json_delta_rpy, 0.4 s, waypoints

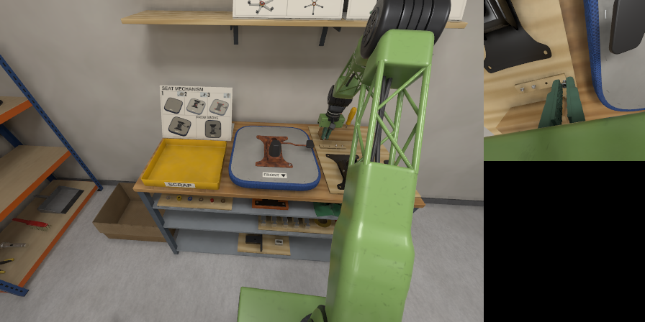R 910 -142 889, -1 1 -100, -6 100 1, 10. Base. Camera 22 204 1534, 72 8 -69, 11 -99 0

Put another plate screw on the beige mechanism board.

{"arm": {"position": {"x": 31.8, "y": -53.5, "z": -42.8}, "rotation": {"roll": -0.7, "pitch": -0.5, "yaw": -0.5}, "grip": 0.00}, "base": {"forward": 0.0, "left": -0.7, "turn_left": 0.0}}
